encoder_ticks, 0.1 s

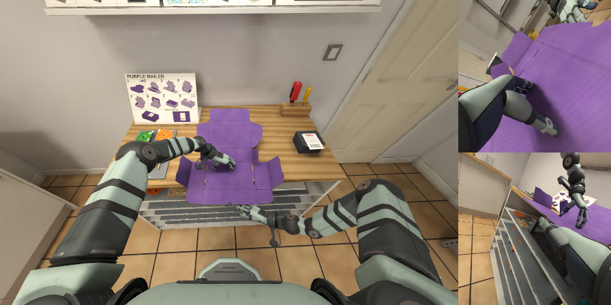R joints 77 38 23 107 -43 6 -91, 338 -76 789, -7 50 -86, 70 65 31, 24, tips 47 87 63, 23 121 81, 4 126 89, -15 122 82. L joints 93 6 28 54 -14 -41 -86, 569 29 863, 1 -4 -100, 1 100 -4, 81, tips 13 11 103, 18 -88 105, 4 -90 105, -11 -90 102. Torso joints 790. Base. Head 0 50. Camera 127 0 1520, 64 0 -77, 0 -100 0
2920,2479,2307,3269,1557,2117,1013,24,47,87,63,23,121,81,4,126,89,-15,122,82,3102,2119,2371,2665,1890,1585,1071,81,13,11,103,18,-88,105,4,-90,105,-11,-90,102,790,0,0,2048,2049,2617

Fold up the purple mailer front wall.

3043,2493,2258,3365,1606,2150,946,24,47,87,63,22,121,81,4,129,85,-15,122,82,3085,2115,2370,2649,1894,1583,1072,73,12,8,104,18,-90,104,1,-90,106,-11,-90,102,790,0,0,2048,2051,2617
